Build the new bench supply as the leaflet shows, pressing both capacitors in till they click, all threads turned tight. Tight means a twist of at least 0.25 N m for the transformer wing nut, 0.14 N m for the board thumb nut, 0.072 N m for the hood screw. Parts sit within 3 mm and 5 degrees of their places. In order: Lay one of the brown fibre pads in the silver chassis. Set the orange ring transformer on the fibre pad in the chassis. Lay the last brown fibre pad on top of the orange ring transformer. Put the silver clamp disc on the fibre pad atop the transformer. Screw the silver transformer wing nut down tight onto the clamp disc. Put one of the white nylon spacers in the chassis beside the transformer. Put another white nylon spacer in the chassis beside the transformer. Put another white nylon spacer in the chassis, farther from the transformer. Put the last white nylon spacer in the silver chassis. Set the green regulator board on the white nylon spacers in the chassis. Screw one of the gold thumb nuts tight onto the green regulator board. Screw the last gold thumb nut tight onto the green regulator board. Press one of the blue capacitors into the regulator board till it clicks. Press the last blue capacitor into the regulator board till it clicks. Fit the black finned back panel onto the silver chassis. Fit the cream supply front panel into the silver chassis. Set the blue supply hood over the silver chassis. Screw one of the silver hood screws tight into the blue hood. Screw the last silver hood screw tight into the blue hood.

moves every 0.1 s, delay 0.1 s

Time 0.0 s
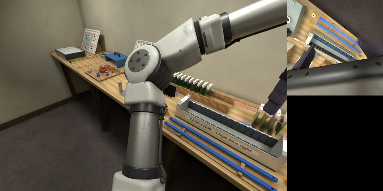C534 R584544299500600501400500493110e506528317 E496534

hold
R500498500
R500493500e500493500
R500486500e500486500
R500480500e500480500
R500475500e501477499
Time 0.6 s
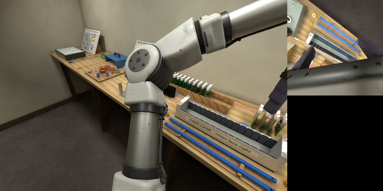C534 R584543299500600501400500493110e506527317 E496534

R500472500e501475498
R500475500e501476499
R500478500e500478500
R500479500e500479501
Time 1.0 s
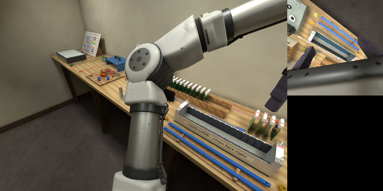C534 R584542299500600501400500493110e506527317 E496534

R500478500e500478500
R500479500e500478500
R500479500e500478500
R500478500e500478500
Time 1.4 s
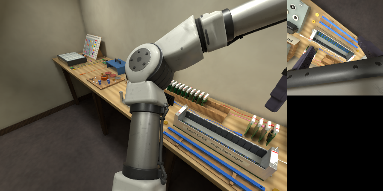C534 R584542299500600501400500493110e506527317 E496534

R500478500e500478500
R500479500e500478500
R500479500e500478500
R500481500e499480501
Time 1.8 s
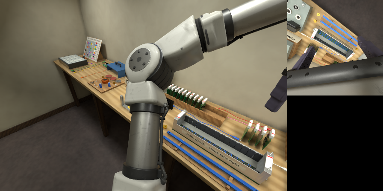C534 R584542299500600501400500493110e506527317 E496534

R500487500e498483503
hold
R500499500
hold
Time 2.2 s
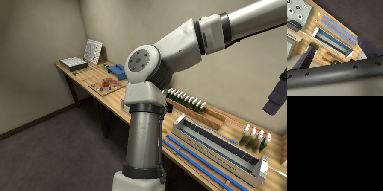C534 R584544299500600501400500493110e506528317 E496534

hold
hold
hold
hold
B501502499
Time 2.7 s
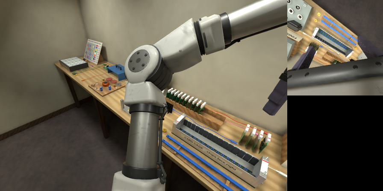C534 R584544299500600501400500493110e506528317 E496534

B502504498
B504507497
B505509496
B506511494
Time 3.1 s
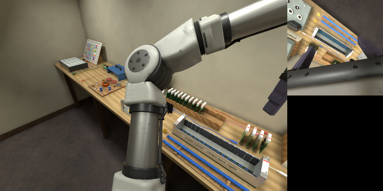C534 R584544299500600501400500493110e506528317 E496534

B507513493
B508515492
B509517491
B511519490
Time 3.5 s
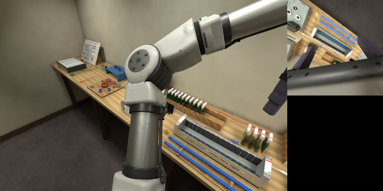C534 R584544299500600501400500493110e506528317 E496534

B512522489
B513524488
B514525486
B515527485
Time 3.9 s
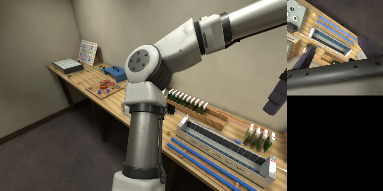C534 R584544299500600501400500493110e507528317 E496534

B516529485
B517531484
B518533483
B519535482
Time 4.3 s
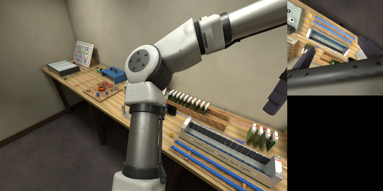C534 R584544299500600501400500493110e507528316 E496534

B520536481
B521537480
B522539480
B523540479
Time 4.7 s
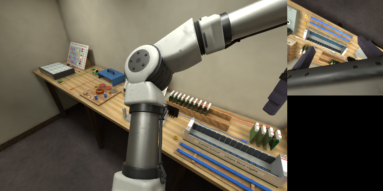C534 R584544299500600501400500493110e507528316 E496534

B523541478
B524542477
B525544477
B525545477
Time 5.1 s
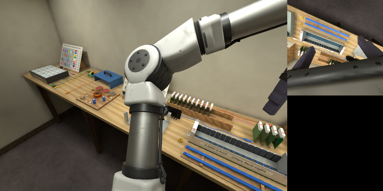C534 R584544299500600501400500493110e507528316 E496534

B526546476
B526547476
B527547475
B527548475
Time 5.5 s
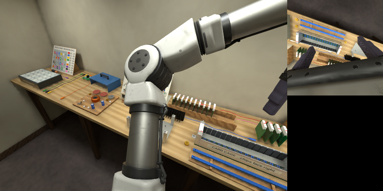C534 R584544299500600501400500493110e507528316 E496534

B527548475
B527549474
B528549474
B528550474
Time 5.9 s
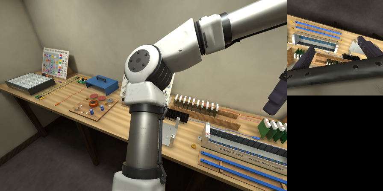C534 R584544299500600501400500493110e507528316 E496534

B528550474
B528550474
B529549474
B528549474
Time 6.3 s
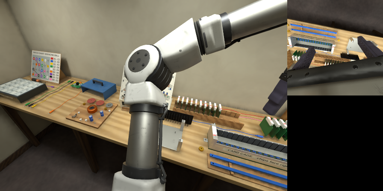C534 R584544299500600501400500493110e507528316 E496534

B528549474
B527549474
B527548475
B527548475
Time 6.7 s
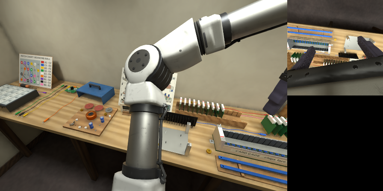C534 R584544299500600501400500493110e506528317 E496534

B527547475
B527547475
B526546476
B525545477
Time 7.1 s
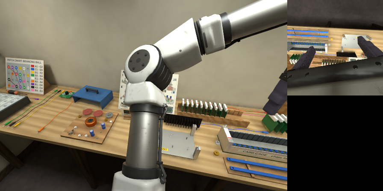C534 R584544299500600501400500493110e507528316 E496534

B524543478
B524542478
B523541478
B522540479
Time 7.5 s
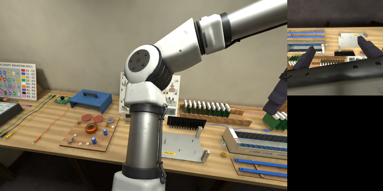C534 R584544299500600501400500493110e507528316 E496534

B522539480
B521538480
B520536481
B519534482
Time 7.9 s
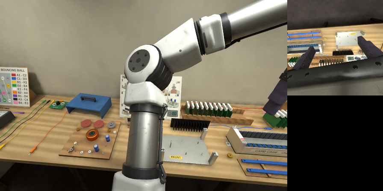C534 R584544299500600501400500493110e507528316 E496534

B518532483
B517531484
B516529485
B515527486
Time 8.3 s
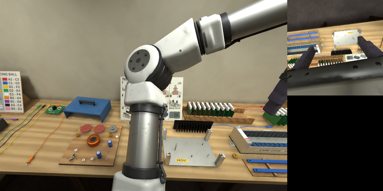C534 R584544299500600501400500493110e507528316 E496534

B514525487
B513523488
B512521489
B510519490
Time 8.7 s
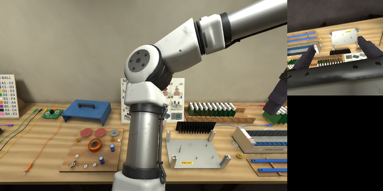C534 R584544299500600501400500493110e507528317 E496534

B509517491
B508515492
B507513493
B506511495
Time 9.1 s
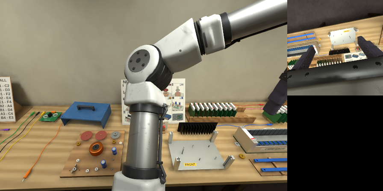C534 R584544299500600501400500493110e506528317 E496534

B504508496
B503506497
B502504498
hold
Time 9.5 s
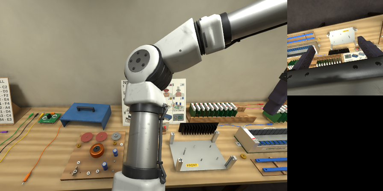C534 R584544299500600501400500493110e506528317 E496534

hold
hold
hold
hold
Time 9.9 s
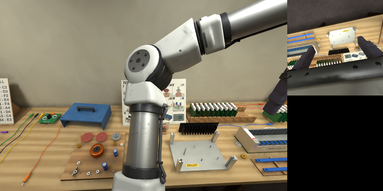C534 R584544299500600501400500493110e506528317 E496534

hold
E502508
E509527
E515549
E518558
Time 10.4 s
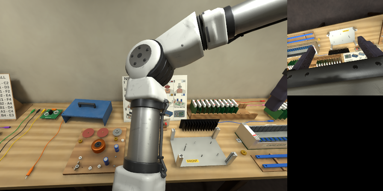C537 R585543298500600501400500495110e507527318 E497537

E514547
hold
hold
hold
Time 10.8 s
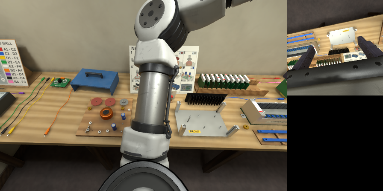C548 R589539296500600501400500500110e512523319 E500548

hold
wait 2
R490501505500498500500
R479503512500496500500
R466510519500496500500
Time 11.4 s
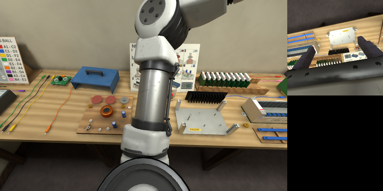C548 R587539297500600501400500499110e508524321 E500548

R460518522500496500466
R456525524500495500500
R456528525500495500500
R456529525500495500500e450524505
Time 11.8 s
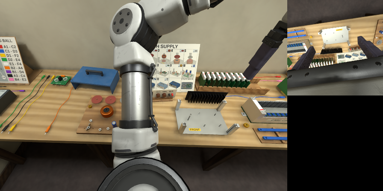C548 R573545305500600501400500494104e495530324 E500548

R457530524500496500500e445515494
R458531523500496501500e444512488
R458532523500495501500e445509482
R459533523500495500500e449513482
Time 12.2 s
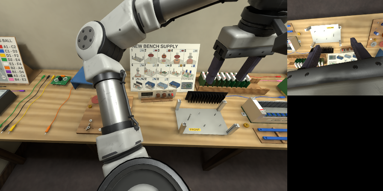C548 R556557315500600501401500487076e474537323 E500548

R458533523500496500500e450509476
R458533523500496500500e455515478
R459533523500495500500e458513475
R460534523500495500500e462512474
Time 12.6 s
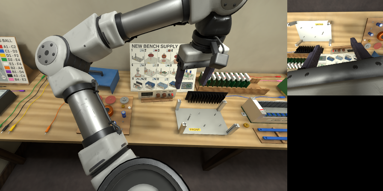C548 R539571324500600500402500481076e453542315 E500548

R459534523500495501500e465515475
R459534522500496500500e469513474
R460534523500496500500e472510473
R459534523500495500500e475513475
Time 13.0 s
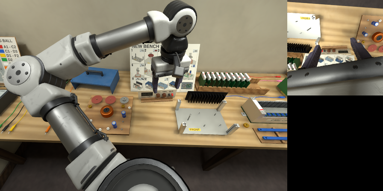C548 R522585334500600500403500475076e439549305 E500548

R459534523500495500500e478521480
R460535523500495500500e480523482
R460535523501496501500e483521483
R460534523501496501500e485521484
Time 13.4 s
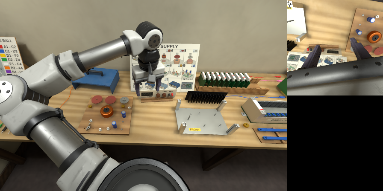C548 R506599343501600499405500469076e429556296 E500548

R459533523500495500500e487521485
R459533523500495500500e489521487
R459534523500495500500
R459533523501496500500
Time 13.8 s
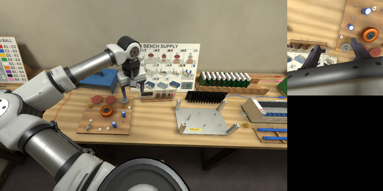C548 R490613352500600500407500463076e424564290 E500548

R458533523501496500500
R458532524501495501500
R458532524500495501500
R457530524500495500500
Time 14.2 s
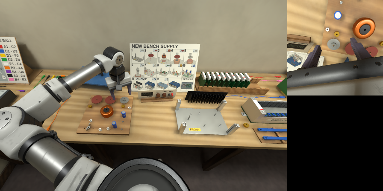C548 R473626362500600500410500457076e421572286 E500548

R458529523500496500500
R463524521500496500500
R471519517501496500500
R483513510501497501500
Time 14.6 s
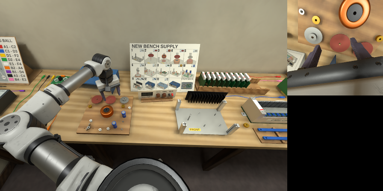C548 R456638371501600499413500452076e422578287 E500548

R494508504
R501504501
hold
R500500500
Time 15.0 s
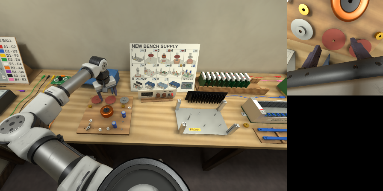C548 R452642374500600500414500449076e422579288 E500548

hold
hold
R502503499
R504508498
R503513498
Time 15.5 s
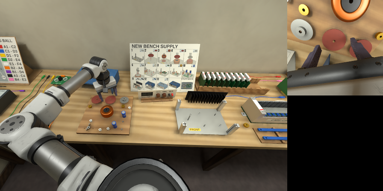C548 R452642374500600500414500449076e422580288 E500548

R501514499
R500510500
hold
hold
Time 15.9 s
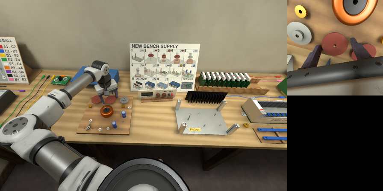C548 R453647373500600500414500449076e422582287 E500548

R500500500500500500479
hold
hold
hold
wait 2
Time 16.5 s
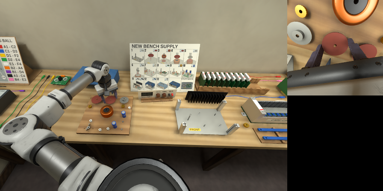C548 R453647373500600500414500449063e422582287 E500548

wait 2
R500491500
R502482499
R516477495
R531478491e501494502
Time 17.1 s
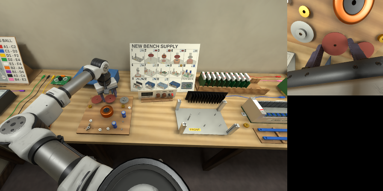C548 R455641373500600500414500449063e422579287 E500548

R544482487e503493507
R550485485e505494509
R554488483499501500500
R554486484
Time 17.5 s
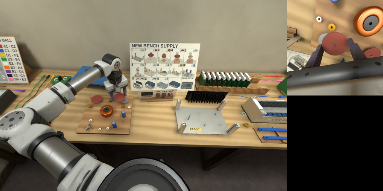C548 R471635367499600500414500449063e423577289 E500548

R554489484
R554489484
R554490484500501499500
R554490484
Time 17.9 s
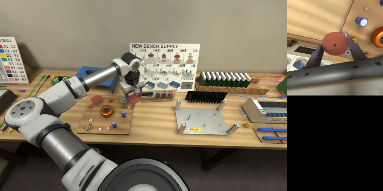C548 R493631361499600500413499450063e427574296 E500548

R554491484
R554491484e523497528
R554492484500501500500e526498529
R555493483
